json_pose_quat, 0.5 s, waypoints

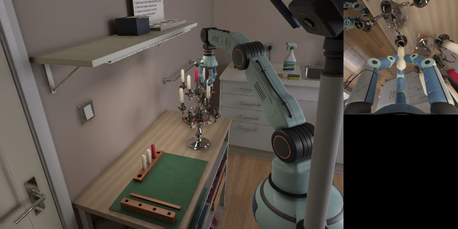R 417 -457 336, -1 4 -100, 50 -87 -4, 15, tips 0 -14 147, 13 9 146, -15 8 146. Base. Camera 82 816 775, 37 -82 -43, -92 -39 -4
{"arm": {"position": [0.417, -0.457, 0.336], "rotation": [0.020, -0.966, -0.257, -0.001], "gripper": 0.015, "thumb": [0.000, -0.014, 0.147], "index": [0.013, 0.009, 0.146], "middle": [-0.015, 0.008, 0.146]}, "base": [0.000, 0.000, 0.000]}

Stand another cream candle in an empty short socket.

{"arm": {"position": [0.420, -0.446, 0.331], "rotation": [0.012, -0.966, -0.257, -0.003], "gripper": 0.000, "thumb": [0.000, -0.007, 0.144], "index": [0.007, 0.004, 0.143], "middle": [-0.007, 0.003, 0.142]}}
